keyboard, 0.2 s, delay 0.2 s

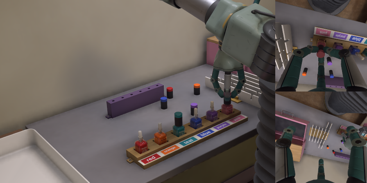R 415 317 1237, 0 100 0, -92 0 -40, 142, tips 0 -82 147, 71 41 147, -71 41 147. L 242 536 1133, 0 100 0, -23 0 -97, 16, tips 0 15 145, 14 -8 145, -15 -8 145. Base. Camera 616, -3 41 91, 100 6 0

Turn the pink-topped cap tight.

L> q20 z10 thumb 0 4 0 index 3 -2 0 middle -3 -2 0
